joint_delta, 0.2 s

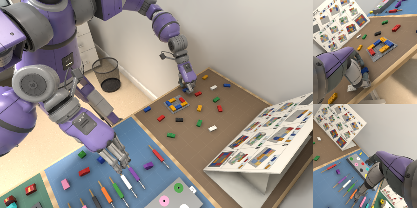R joints 69 62 -34 143 -129 97 -119, 419 -206 225, 0 0 -100, 100 0 0, 96, tips 15 -12 123, 21 106 124, 4 106 125, -13 107 122. L joints 20 70 -20 114 58 -36 1, 411 299 7, 0 0 -100, -87 50 0, 16, tips 17 -25 106, 17 -68 108, 7 -44 74, -10 -40 66. Torso joints 405. Base. Camera 658 -331 655, -37 55 -75, 85 52 -4

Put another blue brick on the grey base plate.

L503484494491480496504494t501496500i500505500m500500500r500500499 B500500500
